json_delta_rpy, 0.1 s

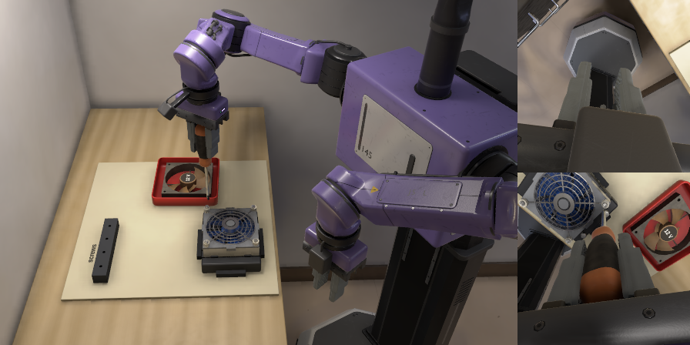R 426 -225 249, 0 1 -100, 50 -86 0, 30. L 371 155 183, 0 0 -100, 24 -97 0, 26. Camera 793 625 948, -39 -66 -64, -87 49 2

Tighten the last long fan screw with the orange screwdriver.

{"right": {"position": {"x": 0.1, "y": 0.0, "z": 0.0}, "rotation": {"roll": 0.0, "pitch": 0.2, "yaw": 0.6}, "grip": 0.22}}
